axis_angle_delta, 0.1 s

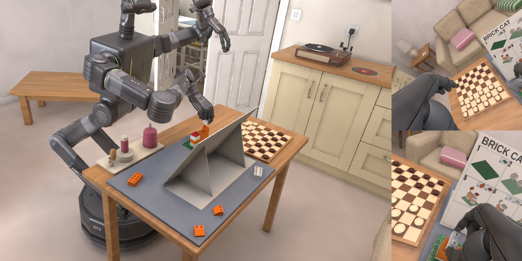R 441 51 136, 9 22 -97, 93 -37 0, 15, tips 15 27 124, 15 68 125, 6 45 63, -10 43 56, -22 42 51. L 380 246 426, 0 0 -100, -99 17 0, 96, tips 15 12 123, 21 -106 124, 4 -106 125, -13 -107 122, -28 -104 102. Base. Camera 832 -1169 785, -30 82 -49, 92 38 8

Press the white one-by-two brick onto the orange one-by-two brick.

right position: 0.0 0.3 -0.4; rotation: 0.82 -0.50 0.28 0.3; gripper: 0.1; thumb: 0.1 1.1 -0.3; index: 0.2 -1.1 -0.3; middle: 0.0 0.0 0.0; ring: 0.0 0.0 0.0; little: 0.1 0.0 0.0
left position: 0.0 -0.1 0.0
base: 0.0 0.0 0.0
